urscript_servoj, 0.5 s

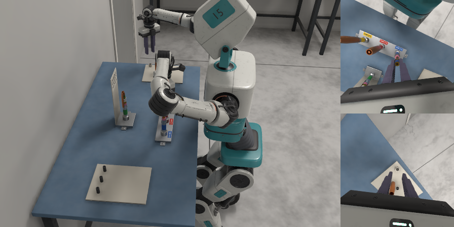R joints 108 52 -108 45 -79 95 -146, 543 -530 960, 0 0 -100, -67 -74 0, 35. L joints 124 34 -95 118 -59 89 119, 328 104 1027, 0 0 -100, -60 80 0, 15. Torso joints 305. Base. Camera 78 1370 2008, 13 -77 -62, -98 -18 1
servoj([1.8854, 0.8995, -1.8834, 0.7889, -1.3857, 1.6611, -2.5412]) # right
rq_move(184) # right
servoj([2.1658, 0.5995, -1.6624, 2.0654, -1.0213, 1.5617, 2.0844]) # left
rq_move(225) # left
set_torso([0.305])
set_base([0.000, 0.000, 0.0000])

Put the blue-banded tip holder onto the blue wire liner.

servoj([2.1231, 0.6059, -1.6953, 2.1086, -1.0816, 1.5140, 2.1026]) # left
rq_move(255) # left
set_base([0.000, 0.000, -0.0004])
